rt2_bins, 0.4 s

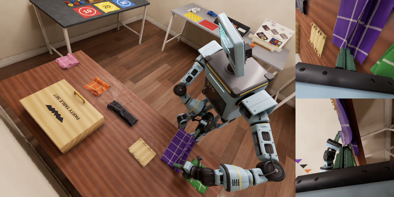R 303 204 26, 85 51 -10, -14 4 -99, 2. L 536 349 35, 36 -60 -72, -48 54 -69, 2. Base. Camera 974 504 1005, -35 -54 -76, -92 33 19

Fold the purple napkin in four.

0 126 129 126 124 125 128 249 126 130 126 126 128 128 255 128 128 128
